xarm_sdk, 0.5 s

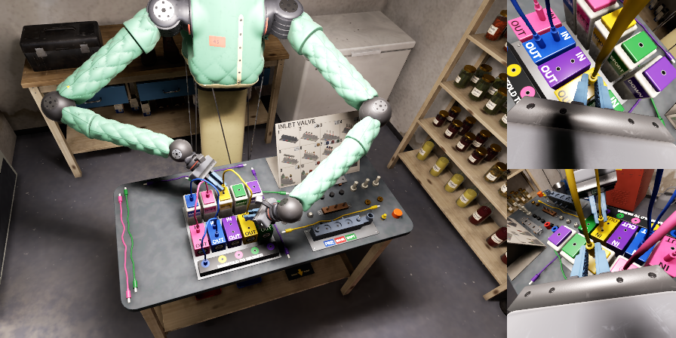R 632 -58 167, 49 72 -49, 83 -56 0, 13. L 738 39 111, -40 -59 -70, -82 57 -1, 13. Base. Camera 1426 -118 1210, -64 14 -76, 13 99 8
right.set_servo_cartesian([631.6, -58.3, 166.7, 179.8, -61.0, 55.9])
right.set_gripper_position(103)
left.set_servo_cartesian([737.8, 39.2, 110.8, -179.1, -45.4, -125.1])
left.set_gripper_position(103)
base.move(0.0, 0.0, 0.0)

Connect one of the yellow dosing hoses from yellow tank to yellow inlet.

right.set_servo_cartesian([632.0, -58.2, 153.2, 179.3, -61.9, 56.3])
right.set_gripper_position(3)
left.set_servo_cartesian([738.2, 39.0, 97.6, -179.0, -45.8, -125.2])
left.set_gripper_position(3)
